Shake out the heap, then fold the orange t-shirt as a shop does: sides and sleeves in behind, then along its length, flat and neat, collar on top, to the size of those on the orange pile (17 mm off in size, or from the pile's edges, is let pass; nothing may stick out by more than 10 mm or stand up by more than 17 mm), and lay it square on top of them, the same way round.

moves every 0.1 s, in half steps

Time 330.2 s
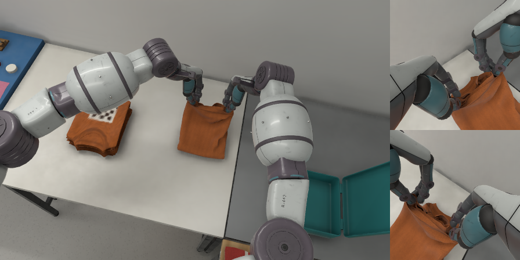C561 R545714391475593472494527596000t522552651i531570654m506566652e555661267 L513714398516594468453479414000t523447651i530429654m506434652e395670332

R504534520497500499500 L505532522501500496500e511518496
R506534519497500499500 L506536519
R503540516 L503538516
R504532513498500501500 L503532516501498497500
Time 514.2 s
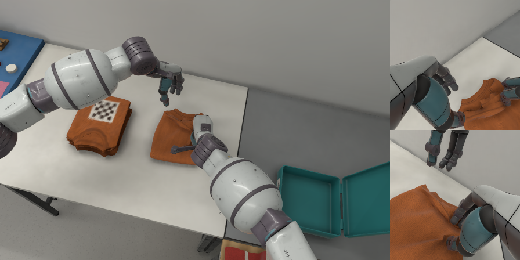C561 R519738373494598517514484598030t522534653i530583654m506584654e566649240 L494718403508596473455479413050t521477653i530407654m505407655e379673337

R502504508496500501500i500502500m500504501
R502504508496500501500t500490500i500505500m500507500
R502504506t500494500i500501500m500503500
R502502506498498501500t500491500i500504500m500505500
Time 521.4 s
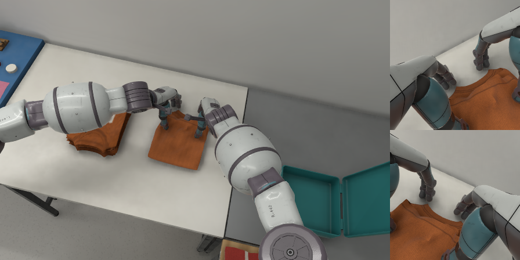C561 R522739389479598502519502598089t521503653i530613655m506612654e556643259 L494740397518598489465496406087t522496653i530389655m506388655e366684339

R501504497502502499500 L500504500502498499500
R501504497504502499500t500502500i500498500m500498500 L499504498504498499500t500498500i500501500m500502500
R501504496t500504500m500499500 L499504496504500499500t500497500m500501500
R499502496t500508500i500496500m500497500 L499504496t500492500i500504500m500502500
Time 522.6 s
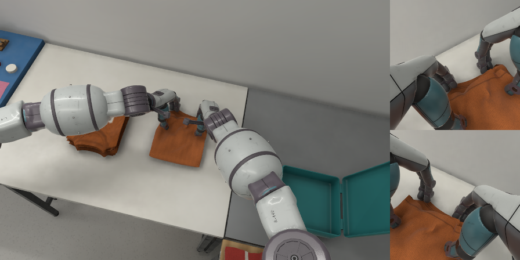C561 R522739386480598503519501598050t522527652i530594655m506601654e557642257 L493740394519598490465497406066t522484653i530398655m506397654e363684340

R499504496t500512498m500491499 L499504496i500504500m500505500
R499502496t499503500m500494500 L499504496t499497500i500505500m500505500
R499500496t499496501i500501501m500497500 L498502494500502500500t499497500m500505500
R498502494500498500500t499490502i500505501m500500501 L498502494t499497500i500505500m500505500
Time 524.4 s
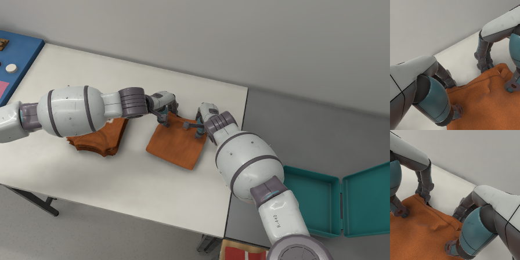C561 R521739384479598502516501599046t521525653i530590655m506590655e558643254 L492741392518598489462497407025t522463652i530420654m506416654e361684340

R498504494t501515497i500490498m500495498 L498504494t499506501i500496500m499499500
R499504496500498500500t502523495i500485497m500492498 L498504494498502501500t500503501i500498500m499501501
R499502496t502523494i500486497m500492498 Lt500503501
R499502496500498500500t501517496i500489498m500492499 L499504496501504502500t500498500m500499500
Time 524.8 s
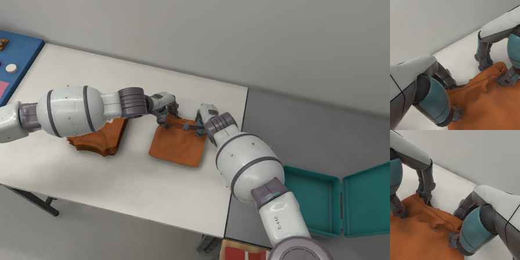C561 R521739383480598502515502599015t523545649i530576652m506583652e559643254 L492741390518598488461496408029t522466653i530417654m505416655e361685340

R499502496500496500500t501511497i500492498m500493499 L498504494501504502500t500491498i500505499m500502499
R498502494m500494500 L498502494498504501500t501486496i500509498m501504498
R498502494500496500500t501510497i499491498m500494499 L499502496t501480494i500514496m501507498e496494501
R499502496500496500500 L499504496498504501500t502481494i500512496m500507498
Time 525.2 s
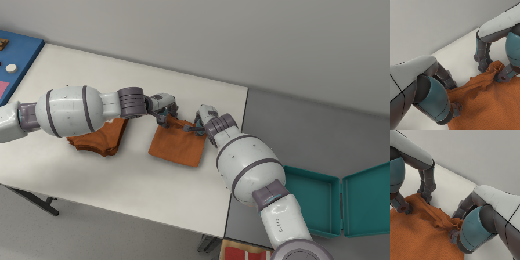C561 R520739381480598501513501599007t523549649i530575652m506578652e559644252 L492741389517598487459495409016t522457651i530423653m506418653e360684340

R501502497t500509497m500495499 Li499510497
Rt500507499i500493499m500496500 Lt501488496m500505499
Rt500504499i500495499m500497500 Lt501489497i499508498
Rt500506499i500493499m500497500 Lt501488496i500510497m500504499
Rm500496499 Lt501487496m500505499
Rt500509498i500491498m500495499 Lt501486495i500512497
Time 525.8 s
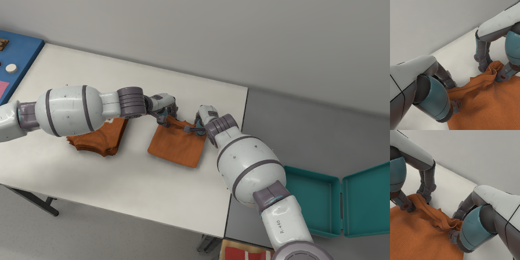C561 R520739381480598501511501599007t523547651i529573654m506575654e560644252 L491741389517598486457494410007t523451650i530426653m506424653e360684340

Rt501513496i500489496m500494498 Lt501485495m500505499
Rt501516495i500487496m500493498 Lt501484494i500513496m500506498
Rt501517494i500486495m501492497 Lt501483494i500513496
R500504500t501518493 Lm501506498
Ri499485495m501492497 Li499514495
Lt501482493m501506498
Rt501518493
Rt501519493i500485494m500491497 Lm500506498
hold
Ri500484494
hold
hold
Li500515495
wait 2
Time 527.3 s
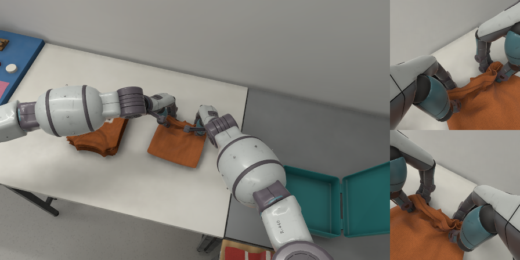C561 R520739381480598501511501599005t523548651i529573654m506573654e560644252 L491740389517598486457494410005t522452651i529427654m506426653e360684340

Lm500506498
L500504500t502481493
R499500498 L500498500
R499494498498498501500 L499492498
R501486497 L499486496i500515495m501507498
R501480497498500501500 L499480496
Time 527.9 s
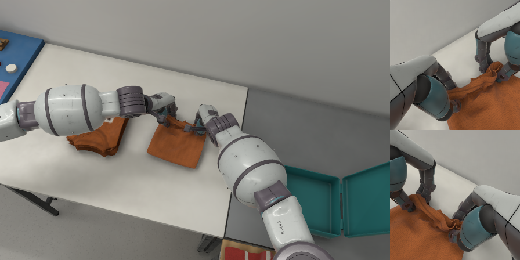C561 R520738381479598500511502599005t523548651i529572654m506573654e560644251 L491739389516598486457494410005t523452651i529427654m506426654e360683340

R499476496 L499476496t502480492
R497472497498500501500 L499474496i500516494m500507497
R499472496 L499474496
R499474498498500501500 L499474496
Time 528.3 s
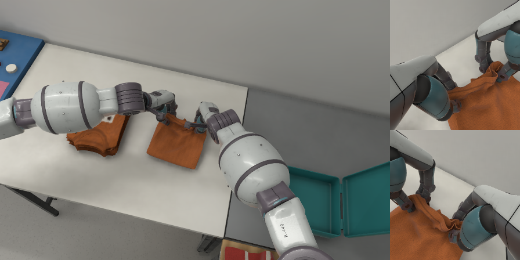C561 R520733380479598499511503599005t523548651i529572654m506573654e560642249 L491734388517598486457494410005t523452652i530427654m506427654e359680340

R499476496 L499474496e498480501
R499476498497498499500 L499476496
R499478498 L499480496
R499484498498500501500 L499486498
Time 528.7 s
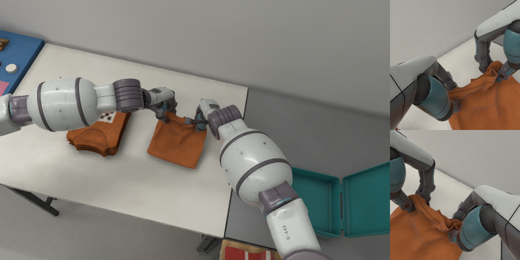C561 R520727379479598498510505599005t523548651i529572654m506573654e560640248 L491728387517598486457494410004t523452652i530427654m506427654e359677340

L500492500
hold
hold
hold
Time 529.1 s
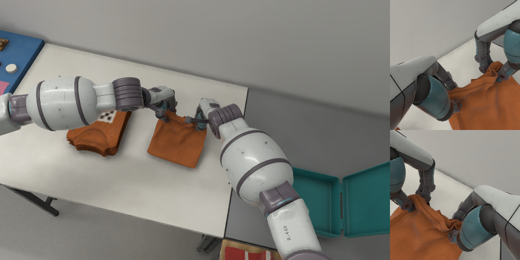C561 R520726379479598497510505599005t523547651i529572654m506573654e560640248 L491727387516598486457494410004t523452652i530427654m506427654e359677340

R498490494 L498490494
R496480489 L496480489
R497472484 L495472485
R497470482 L497470482
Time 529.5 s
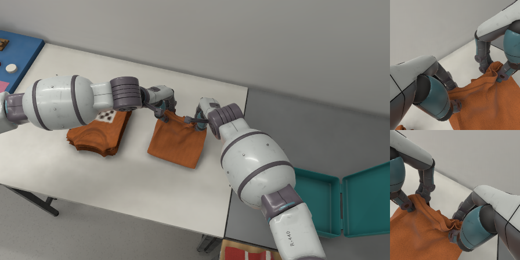C561 R519721376479598497510505599005t523547651i529572654m506573654e561639246 L490723384517598486457494410004t523452652i530427654m506427654e358675340

R495468483 L495468483
R495468483 L494468481e489474499
R494468481498498501500 L494466481500498500500
R493468479 L493466479
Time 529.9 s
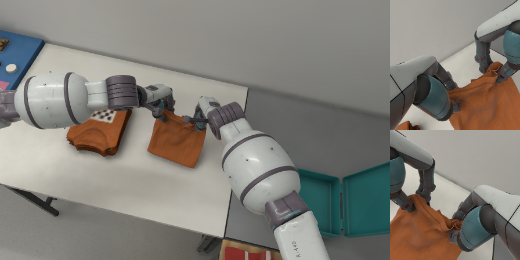C561 R518714372479598497510505599005t523547651i529572654m506573654e562637241 L489716380517598486458495409004t523452652i530427654m506427654e356670340

R495472476e509502474 L493470477
R494472475502500499500e509502470 L494470475502500499500
R493472471e511504467 L494472468
R492470469502500499500e512506465 L492472467502500499500
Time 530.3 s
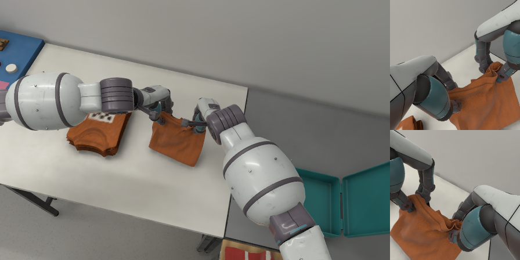C561 R517708366479598498510504599005t523547651i529572654m506573654e564638234 L488709374518598488458496409004t523452652i530427654m506427654e353667340

R490472469e509500468 L490472469502498499500
R491474471503500501500 L491472471502498499500
R493472479 L493472477
R496470487502498499500 L496472487500500500500
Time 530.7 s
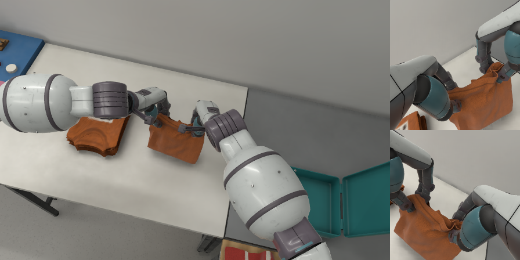C561 R515702361479598500510502600005t523548651i529572654m506573654e566638228 L486703368518598490459498409004t523452652i530427654m506427654e350664340

R499466496 L498468494
R498466501 L498466501500498500500e497476497
R495464504 L495462504502498499500
R493462504 L493460504
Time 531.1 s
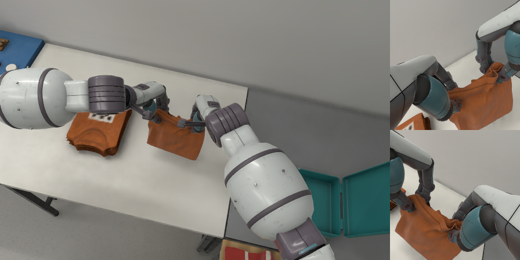C561 R514694361479598500509501600005t523548651i529572654m506573654e565636227 L485696369519598491460499408004t523452652i530427654m506427654e350659340

R494458506500498500500 L493458504
R492458509 L492460507500498500500
R492460509502498499500 L492462507
R492462509 L492462507e494476495
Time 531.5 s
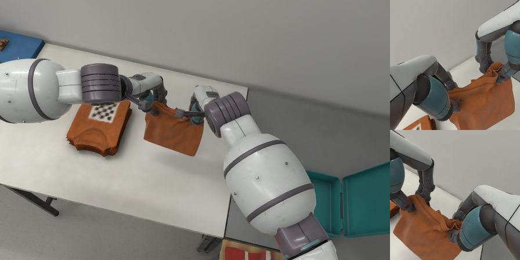C561 R513687362479598501508501600005t523548651i529572654m506573654e564633228 L484688370519598491461499408004t523452652i530427654m506427654e349656339

R494466508 L494464506502498499500
R494468506 L494466506
R495474504 L493474504
R495478506 L495480504
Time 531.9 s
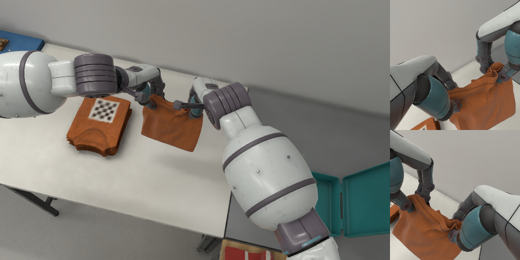C561 R511679364479598501508501600005t523548651i529572654m506573654e562629229 L482680371520598492462500408004t523452652i530427654m506427654e349651338

L499488503
hold
R502500499
hold
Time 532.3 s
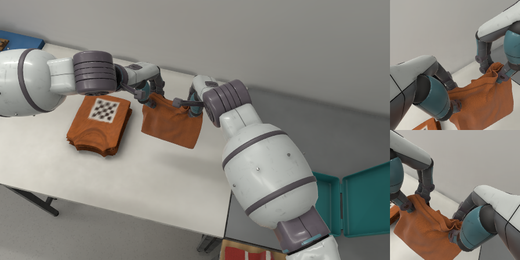C561 R511678364479598501508501600005t523548651i529572654m506573654e562629230 L482679371520598492462500408004t523452652i530427654m506427654e349651338

R500500500502498499500
hold
R500500500500500500500
hold
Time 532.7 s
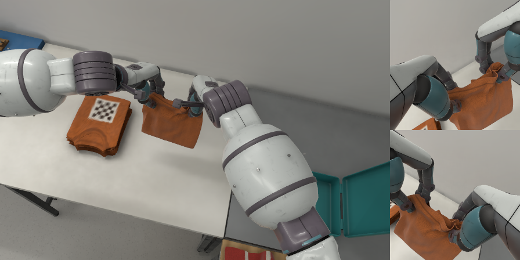C561 R511678364480598501507500600005t523548651i529572654m506573654e562629229 L482679371520598492462500408004t523452652i530427654m506427654e349651338

hold
hold
hold
hold
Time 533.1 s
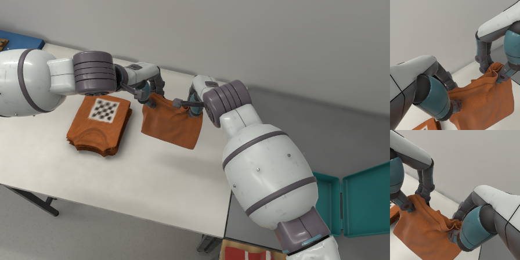C561 R511678364480598501507500600005t523548651i529572654m506573654e562629229 L482679371520598492462500408004t523452652i530427654m506427654e349651338

hold
hold
hold
hold
hold
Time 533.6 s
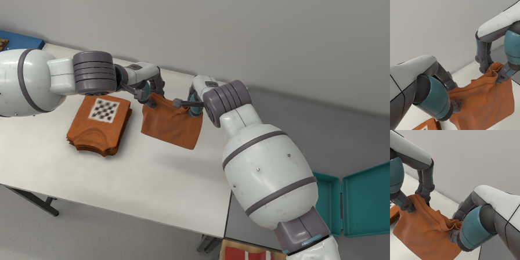C561 R511678364480598501507500600005t523548651i529572654m506573654e562629229 L482679371520598492462500408004t523452652i530427654m506427654e349651338

R489498505502500499500 L489500505502498499500
R479496513504500501500 L479500513504498499500
R470494518504502501500 L470498518504500499500
R465494521504502499500 L465496521506500498500
